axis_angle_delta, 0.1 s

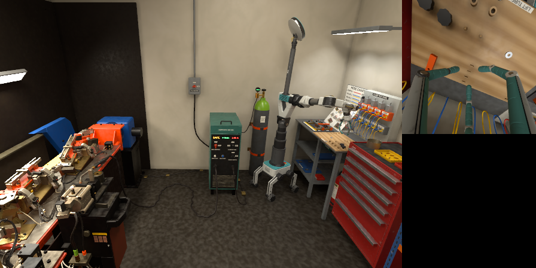R 334 -576 959, 17 -10 -98, 55 83 1, 56, tips 0 -34 200, 29 17 200, -30 17 199. Base. Camera -2081 -1892 1830, 43 83 -36, 89 -46 0

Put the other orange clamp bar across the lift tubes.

position: -3.2 -7.0 0.0; rotation: -0.35 0.24 -0.90 1.1; gripper: 5.6; thumb: 0.0 0.0 0.0; index: 0.0 0.0 0.0; middle: 0.1 -0.1 0.0
base: 0.0 0.0 0.0
